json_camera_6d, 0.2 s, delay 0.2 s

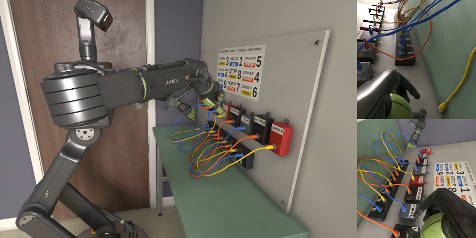R 149 -25 684, 67 66 34, -9 -38 92, 12, tips 15 28 124, 15 65 125, 6 44 74, -10 40 66, -22 39 60. L 105 3 1425, 65 64 42, -39 -19 90, 10, tips 15 -29 124, 16 -65 126, 6 -44 74, -10 -40 66, -21 -39 60. Base. Camera 497, 2 -96 -29
{"right": {"position": [0.149, -0.025, 0.684], "rotation": [-0.738, 0.646, 0.195, -0.088, -0.378, 0.922], "gripper": 0.012, "thumb": [0.015, 0.028, 0.124], "index": [0.015, 0.065, 0.125], "middle": [0.006, 0.044, 0.074], "ring": [-0.010, 0.040, 0.066], "little": [-0.022, 0.039, 0.060]}, "left": {"position": [0.105, 0.003, 1.425], "rotation": [-0.657, 0.743, -0.125, -0.389, -0.192, 0.901], "gripper": 0.010, "thumb": [0.015, -0.029, 0.124], "index": [0.016, -0.065, 0.126], "middle": [0.006, -0.044, 0.074], "ring": [-0.010, -0.040, 0.066], "little": [-0.021, -0.039, 0.060]}, "base": [0.000, 0.000, 0.000]}

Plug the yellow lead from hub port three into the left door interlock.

{"right": {"position": [0.149, -0.025, 0.684], "rotation": [-0.738, 0.647, 0.195, -0.088, -0.378, 0.922], "gripper": 0.012, "thumb": [0.015, 0.028, 0.124], "index": [0.015, 0.065, 0.125], "middle": [0.006, 0.044, 0.074], "ring": [-0.010, 0.040, 0.066], "little": [-0.021, 0.038, 0.060]}, "left": {"position": [0.134, 0.040, 1.445], "rotation": [-0.632, 0.763, -0.135, -0.409, -0.180, 0.895], "gripper": 0.011, "thumb": [0.015, -0.029, 0.124], "index": [0.015, -0.065, 0.126], "middle": [0.006, -0.044, 0.075], "ring": [-0.010, -0.040, 0.066], "little": [-0.021, -0.039, 0.059]}, "base": [0.000, 0.000, 0.000]}
